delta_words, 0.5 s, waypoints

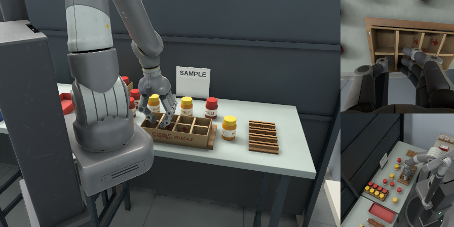R -46 515 908, 11 99 -2, 96 -11 -24, 22, tips 0 -24 176, 30 22 178, 0 21 178, -30 21 178. Camera 591, 0 48 88, 100 1 0

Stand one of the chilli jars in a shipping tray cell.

R up 23 tipaway 0 open 2t500499500i500500500m500501500r500500500
